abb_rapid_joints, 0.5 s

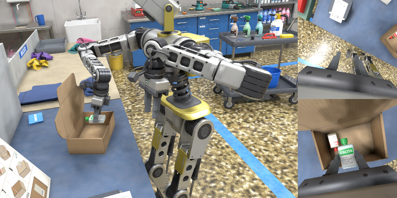R joints 79 28 -96 116 64 -92 122, 385 -86 125, 21 -14 -97, -53 -85 1, 45. L joints 99 83 -76 137 101 -101 55, 301 299 298, 12 0 -99, 1 -100 0, 41. Torso joints 461. Base. Camera 656 980 703, -41 -81 -42, -88 47 -5
T_ROB_R: MoveAbsJ [79.4,27.6,-96.5,115.7,64.1,-92.1,121.5], vmax, fine, tool0;
T_ROB_R: g_MoveTo 45.3;
T_ROB_L: MoveAbsJ [98.7,83.3,-76.2,136.5,101.4,-100.6,54.6], vmax, fine, tool0;
T_ROB_L: g_MoveTo 40.9;
Set_torso [460.7];
Set_base [0.0,0.0,0.0];

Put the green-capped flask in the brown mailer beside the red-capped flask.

T_ROB_R: MoveAbsJ [78.9,26.1,-97.2,113.8,63.3,-91.2,121.9], vmax, fine, tool0;
T_ROB_R: g_MoveTo 40.4;
T_ROB_L: MoveAbsJ [98.8,83.2,-76.1,136.4,101.7,-100.7,54.6], vmax, fine, tool0;
Set_torso [459.6];
Set_base [-0.1,0.0,0.0];
